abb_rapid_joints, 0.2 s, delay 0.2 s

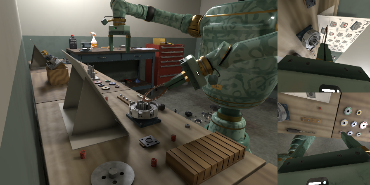R joints 123 58 -112 92 -112 109 -25, 501 -367 261, 0 0 -100, 36 -93 1, 110. L joints 97 40 -112 126 29 -57 18, 497 47 168, 68 -50 -54, 51 -22 83, 2. Torso joints 331. Base. Camera 907 526 342, -49 -82 -31, -86 51 2
T_ROB_R: MoveAbsJ [123.4,58.0,-112.2,92.1,-112.0,109.3,-24.7], vmax, fine, tool0;
T_ROB_R: g_MoveTo 110.0;
T_ROB_L: MoveAbsJ [96.6,40.1,-112.4,126.4,29.0,-57.4,18.3], vmax, fine, tool0;
T_ROB_L: g_MoveTo 2.1;
Set_torso [330.8];
Set_base [0.0,0.0,0.0];

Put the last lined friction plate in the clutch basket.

T_ROB_R: MoveAbsJ [123.7,58.1,-112.2,92.2,-112.0,109.5,-24.7], vmax, fine, tool0;
T_ROB_L: MoveAbsJ [72.6,33.9,-107.6,111.5,-23.6,-48.8,28.6], vmax, fine, tool0;
T_ROB_L: g_MoveTo 0.0;
Set_torso [329.4];
Set_base [-0.1,0.1,0.0];
